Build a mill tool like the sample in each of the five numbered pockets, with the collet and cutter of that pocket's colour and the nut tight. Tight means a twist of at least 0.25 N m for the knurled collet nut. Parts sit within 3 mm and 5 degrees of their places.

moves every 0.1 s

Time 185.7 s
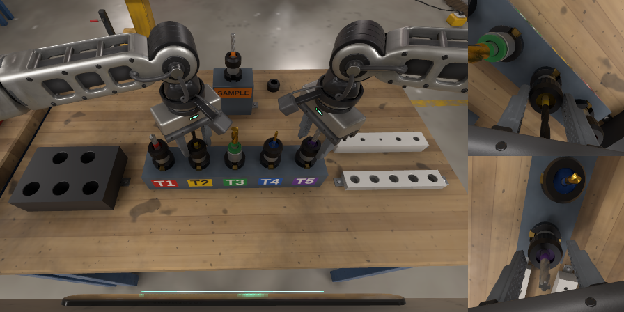C557 R541598323500600501445500583052e605532292 L480598321500600499412500453041e411545300 E500557

R500501500500445500500 L500500501501553500500
R500501500500445500500e500495501 L500500501501553500500
R500500500500445500500 L500500501500554500500
R500499500500444500500 L500500501500554500500
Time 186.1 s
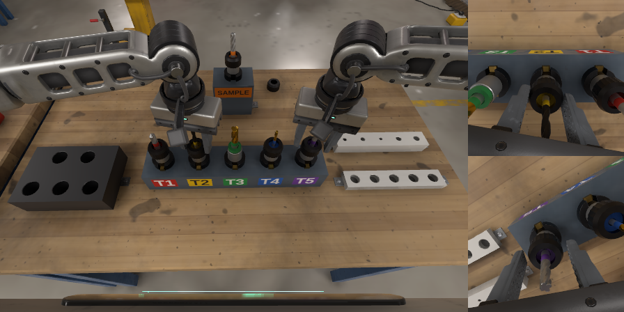C557 R541598323500600500401500515052e605530292 L480598321500600499405500531041e411542300 E500557

R501500500500444500500 L500500501501553500500
R500500500500445500500 L500500501501553500500
R500500500500445500500e498494502 L500500501500553500500
R500500501500445500500 L500500501500553500500
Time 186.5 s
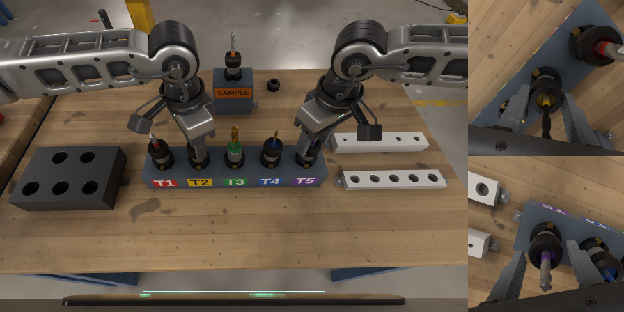C557 R541598323500600500422500437052e605529292 L480598321500600500456500590041e410539301 E500557

R500500501500445500500 L500500501501553500500
R500500500500445500500 L500500501501554500500e501491502
R500500500500445500500 L501500501500554500500
R500500500500445500500 L501500501500553500500
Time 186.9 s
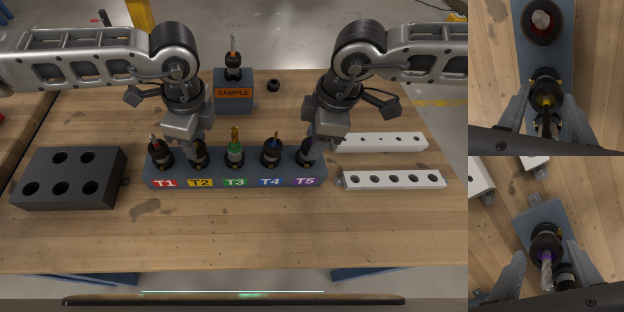C557 R541598323500600500494500400052e605528292 L480598322500600500535500594041e411536302 E500557

R500501500500445500500 L500500500500553500500
R500501500500444500500e499496501 L500500500500553500500
R500500500500444500500 L500500500500554500500
R500499500500445500500 L500500500500554500500
